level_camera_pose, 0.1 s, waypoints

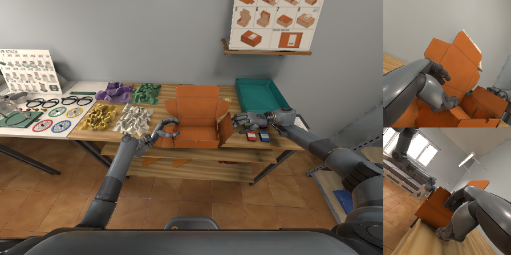R 235 507 412, -63 78 2, -78 -63 3, 51, tips 17 13 124, 27 81 124, 6 81 124, -16 82 121. L -76 511 424, 99 13 7, 1 42 -91, 44, tips 21 -20 123, 27 -80 125, 6 -81 124, -16 -82 121. Base. Head 0 50. Camera 1398, 0 77 64, 100 0 0
R559627353437578502422437503051t500500500i500500500m500500500r500500500 L481628356599513507501542409044t500500500i500500500m500500500r500500500 B500500500 E500500

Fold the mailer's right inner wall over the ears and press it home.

R547622354436577502423436503052t500499500 L481629356599512507502541409049t495506500m500501500 E503500
